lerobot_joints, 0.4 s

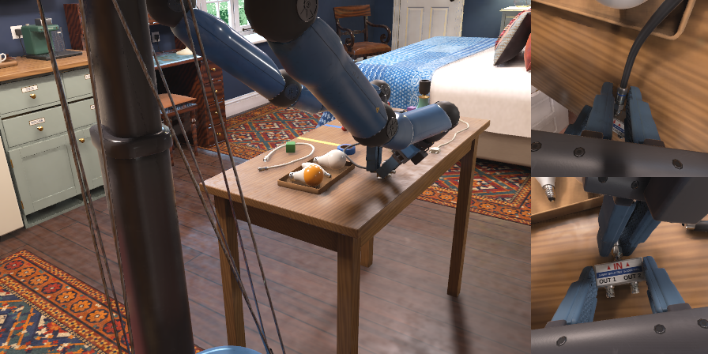R joints -12 40 47 40 -92 82, 598 35 32, -21 61 -77, 94 33 0, 54. L joints -6 44 43 23 -106 -59, 585 77 25, -37 -35 -86, 83 29 -48, 18. Torso joints 628. Base. Camera -383 -887 559, 49 78 -38, 84 -55 -5
{"right_j1.pos": -11.6, "right_j2.pos": 40.1, "right_j3.pos": 46.6, "right_j4.pos": 39.6, "right_j5.pos": -92.5, "right_j6.pos": 82.1, "right_grip.pos": 57, "left_j1.pos": -5.9, "left_j2.pos": 43.5, "left_j3.pos": 42.9, "left_j4.pos": 23.5, "left_j5.pos": -106.3, "left_j6.pos": -59.3, "left_grip.pos": 19, "t1.pos": 628.1, "forward.pos": 0.0, "left.pos": 0.0, "turn_left.pos": 0.0}

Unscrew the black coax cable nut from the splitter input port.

{"right_j1.pos": -11.6, "right_j2.pos": 39.8, "right_j3.pos": 47.2, "right_j4.pos": 39.6, "right_j5.pos": -92.7, "right_j6.pos": 82.3, "right_grip.pos": 47, "left_j1.pos": -7.3, "left_j2.pos": 36.6, "left_j3.pos": 57.9, "left_j4.pos": 20.2, "left_j5.pos": -106.5, "left_j6.pos": -57.7, "left_grip.pos": 19, "t1.pos": 628.1, "forward.pos": 0.1, "left.pos": 0.0, "turn_left.pos": 0.0}
